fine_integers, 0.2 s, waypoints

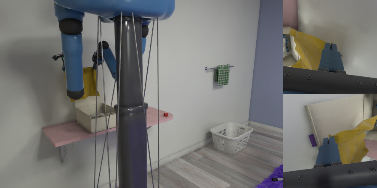R 501 -91 443, 72 0 -69, -69 0 -72, 2. L 500 142 444, 72 0 -70, 70 0 72, 2. Base. Camera -973 577 556, 78 -59 -21, -61 -79 -1
50112,-9050,44337,-17498,17460,-7453,166,50050,14172,44373,17526,17535,7396,167,0,0,0

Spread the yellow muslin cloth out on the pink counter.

50110,-9102,44372,-17529,17550,-7449,0,49967,14237,44387,17520,17529,7418,0,-231,-4006,0
